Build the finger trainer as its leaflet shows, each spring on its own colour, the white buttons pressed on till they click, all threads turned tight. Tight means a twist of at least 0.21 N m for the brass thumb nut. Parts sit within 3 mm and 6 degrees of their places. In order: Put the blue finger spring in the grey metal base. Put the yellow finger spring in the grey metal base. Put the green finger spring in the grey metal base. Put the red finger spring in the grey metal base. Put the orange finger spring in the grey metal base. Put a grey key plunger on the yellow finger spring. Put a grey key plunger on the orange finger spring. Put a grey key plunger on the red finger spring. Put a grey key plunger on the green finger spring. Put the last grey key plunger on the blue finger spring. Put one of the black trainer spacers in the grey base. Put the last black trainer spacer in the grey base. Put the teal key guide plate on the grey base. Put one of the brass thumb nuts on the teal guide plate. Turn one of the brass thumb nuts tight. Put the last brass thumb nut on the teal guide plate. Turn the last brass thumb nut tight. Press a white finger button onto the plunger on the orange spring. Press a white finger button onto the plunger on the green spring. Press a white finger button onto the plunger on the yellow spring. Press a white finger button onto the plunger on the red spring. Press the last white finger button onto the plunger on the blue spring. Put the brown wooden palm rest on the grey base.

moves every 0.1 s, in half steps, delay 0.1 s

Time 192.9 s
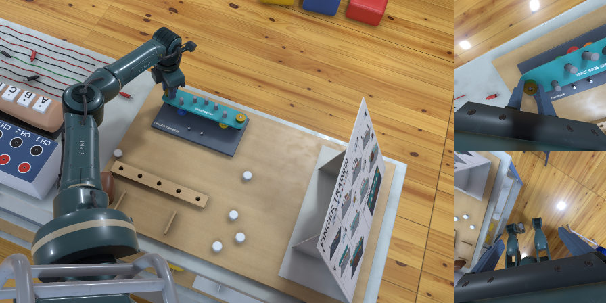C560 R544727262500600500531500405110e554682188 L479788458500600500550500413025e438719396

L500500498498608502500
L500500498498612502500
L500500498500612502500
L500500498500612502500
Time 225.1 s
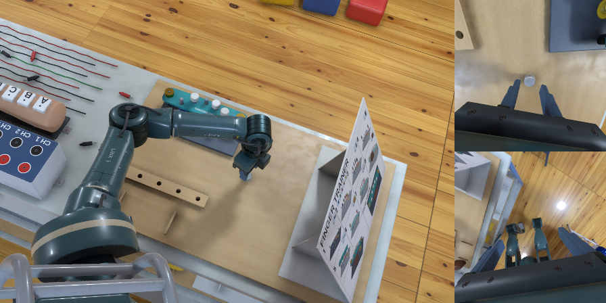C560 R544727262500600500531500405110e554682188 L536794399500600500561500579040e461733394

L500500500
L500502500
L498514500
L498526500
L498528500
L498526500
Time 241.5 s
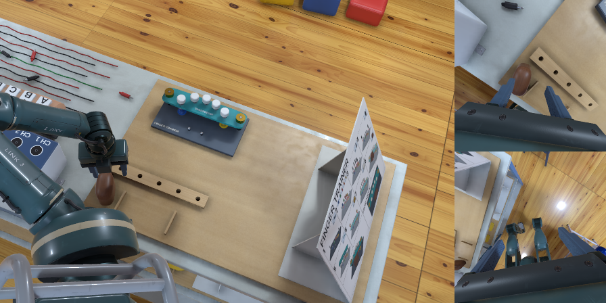C560 R544727262500600500531500405110e554682188 L443782387500600500600500509062e397675361

L487502483500512500500
hold
hold
L500500500
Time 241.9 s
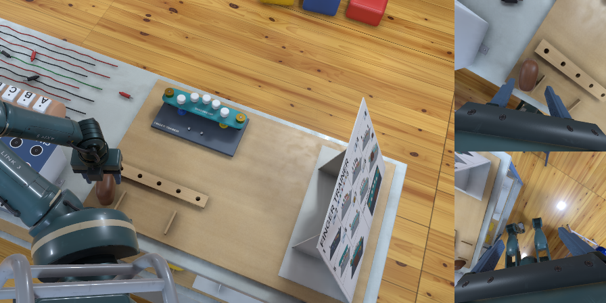C560 R544727262500600500531500405110e554682188 L441783384500600500600500501062e395673357

L500504500
L494526501
L489548504
L493554505500498500500
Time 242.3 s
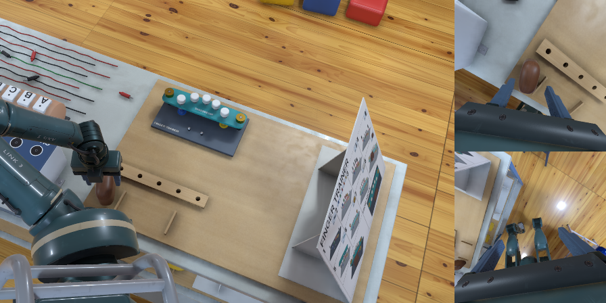C560 R544727262500600500531500405110e554682188 L440787384500600500600500502062e396674359

L498548500
L500532500
L500516500
L500506500
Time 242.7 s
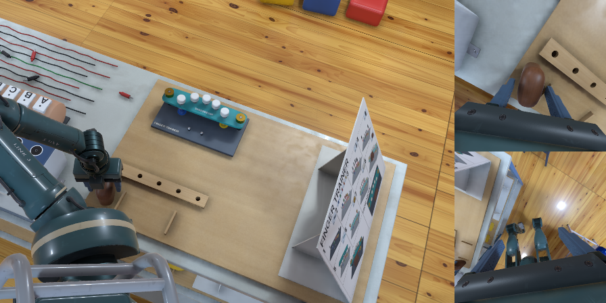C560 R544727262500600500531500405110e554682188 L440796384500600500600500502062e398680366

hold
hold
L500500500498500500460
L500500500498500500460
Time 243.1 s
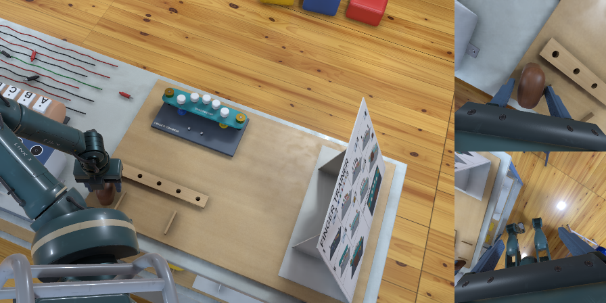C560 R544727262500600500531500405110e554682188 L440796384500600500600500502062e398680367

L500500500500500500460
L500500500500500500460
L500500500500500500460
L500500500500500500490
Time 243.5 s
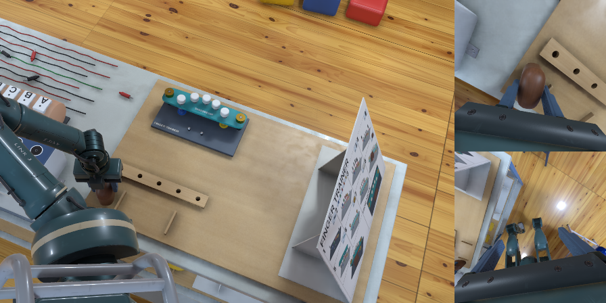C560 R544727262500600500531500405110e554682188 L440796384500600500600500502043e398680367

L500500500500500500490
L500500500500500500490
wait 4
L500484500500496500500e493494486
L504466503500492500500e489486475
L519446516502480500500e491484476
L537438530500466500500
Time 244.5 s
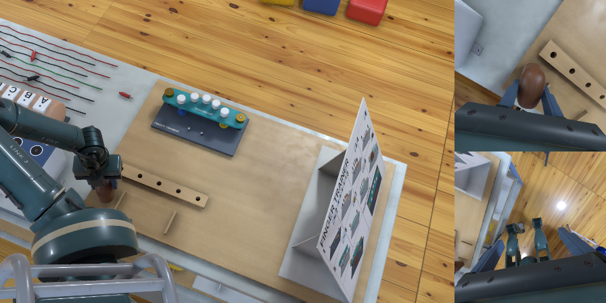C560 R544727262500600500531500405110e554682188 L440791385500600500600500507043e397679364

L556454546500458500500
L570478557500456500500
L577494563500458500500
L579502563500460500500
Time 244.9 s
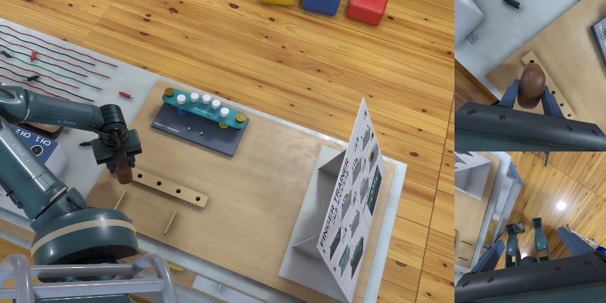C560 R544727262500600500531500405110e554682188 L454783396500600499592500538043e400680368

L577506563502460500500
L577506563502460498500e546556556
L577504563502460498500
L579504563502460498500
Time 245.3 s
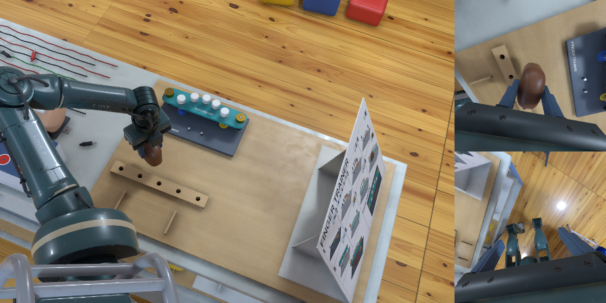C560 R544727262500600500531500405110e554682188 L471784409500600499576500565043e410690382

L577506563502462500500
L577506564502460500500
L575504562502460498500
L572504557502464498500
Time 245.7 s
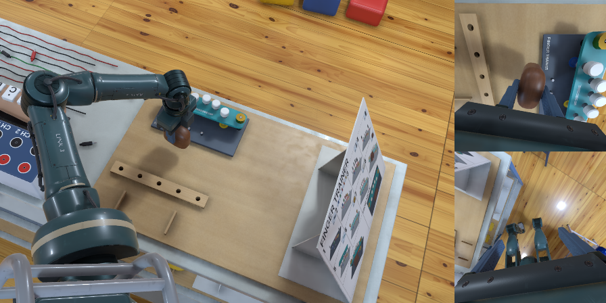C560 R544727262500600500531500405110e554682188 L488785423500600499553501585043e422704392

L554504546502472500500
L535502529502482500500
L515498515
L503498505
